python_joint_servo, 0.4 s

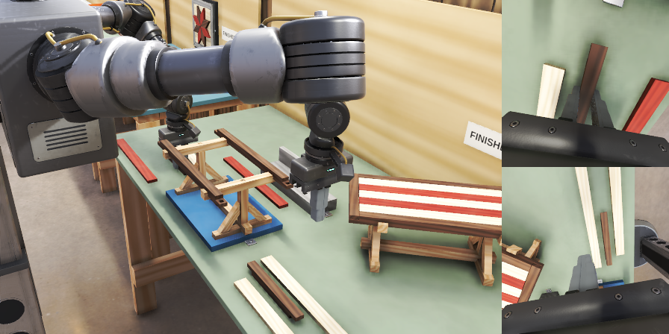R joints 112 56 -123 118 -72 4 58, 444 -389 203, 0 0 -100, -100 -3 0, 0. L joints 84 38 -123 109 -56 -16 -111, 426 286 16, 0 0 -100, -100 -2 0, 19. Torso joints 821. Base. Camera -66 -1016 714, 44 77 -46, 87 -49 1
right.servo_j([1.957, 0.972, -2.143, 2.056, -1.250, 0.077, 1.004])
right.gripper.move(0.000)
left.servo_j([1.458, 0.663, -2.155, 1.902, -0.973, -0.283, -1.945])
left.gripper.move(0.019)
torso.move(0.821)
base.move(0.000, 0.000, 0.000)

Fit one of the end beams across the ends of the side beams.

right.servo_j([1.958, 0.973, -2.143, 2.057, -1.250, 0.076, 1.004])
left.servo_j([1.493, 0.672, -2.144, 1.939, -1.005, -0.268, -1.907])
left.gripper.move(0.000)
